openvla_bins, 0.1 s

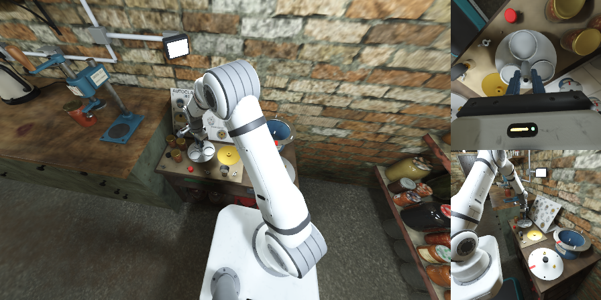R -141 -33 830, -1 58 81, -73 -56 39, 21. Camera 788, 0 -58 -82

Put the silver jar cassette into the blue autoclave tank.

147 117 120 128 125 124 1
